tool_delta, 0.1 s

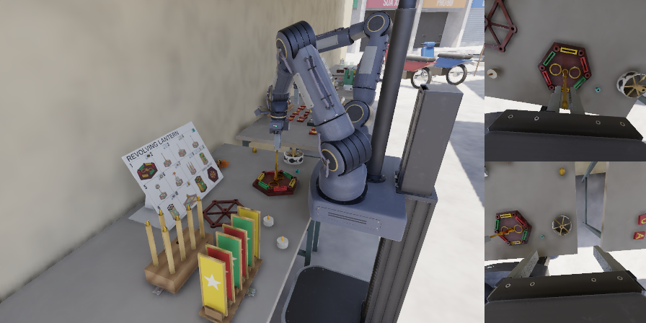R 273 313 1353, 0 100 0, 43 0 90, 110. L 140 451 1091, 0 100 0, 33 0 94, 15. Base. Camera 1460, -1 43 90, 100 2 0

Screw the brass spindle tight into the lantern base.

R500500500500500500500 L500500500500500500485 B500500500
